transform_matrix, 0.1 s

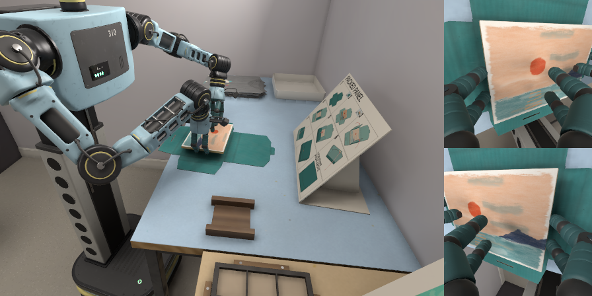R 373 108 60, -4 41 -91, 9 -90 -42, 76, tips 19 -46 131, 19 46 131, -19 46 131, -19 -45 131. L 360 244 60, 4 -42 -91, 10 -90 42, 75, tips 19 45 131, 19 -46 131, -19 -45 131, -19 45 131. Base. Camera 646 -605 532, -23 80 -56, 95 30 3
right matrix: 0.995 0.094 -0.045 0.373 0.104 -0.904 0.415 0.108 -0.001 -0.417 -0.909 0.060; gripper: 0.076; thumb: 0.019 -0.046 0.131; index: 0.019 0.046 0.131; middle: -0.019 0.046 0.131; ring: -0.019 -0.045 0.131
left matrix: 0.995 0.095 0.042 0.360 0.104 -0.903 -0.416 0.244 -0.002 0.418 -0.908 0.060; gripper: 0.075; thumb: 0.019 0.045 0.131; index: 0.019 -0.046 0.131; middle: -0.019 -0.045 0.131; ring: -0.019 0.045 0.131
base: 0.000 0.000 0.000

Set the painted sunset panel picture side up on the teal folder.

right matrix: 0.994 0.102 -0.049 0.372 0.113 -0.904 0.413 0.108 -0.002 -0.416 -0.909 0.040; gripper: 0.061; thumb: 0.019 -0.045 0.130; index: 0.019 0.039 0.131; middle: -0.019 0.040 0.131; ring: -0.019 -0.046 0.131
left matrix: 0.994 0.101 0.044 0.358 0.111 -0.902 -0.416 0.242 -0.002 0.419 -0.908 0.041; gripper: 0.060; thumb: 0.019 0.046 0.131; index: 0.019 -0.040 0.131; middle: -0.019 -0.039 0.131; ring: -0.019 0.046 0.132
